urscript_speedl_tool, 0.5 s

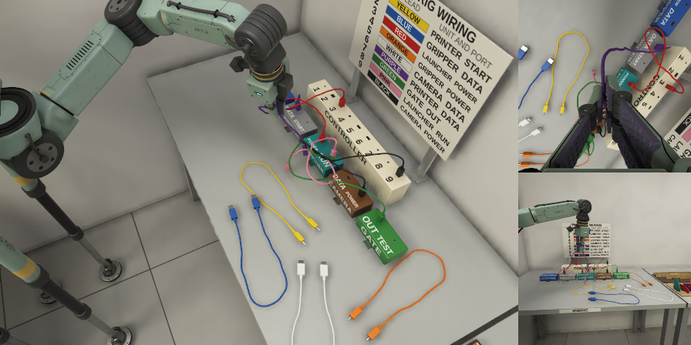R 35 641 623, 13 97 21, 49 -25 83, 2. Base. Camera 896, 0 82 57, 100 0 0

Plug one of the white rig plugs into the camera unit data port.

speedl(in_tool([0.116, -0.064, 0.062, 0.34, 0.05, -0.40]), a=5)
rq_move(255)
set_base([0.000, 0.000, 0.000])
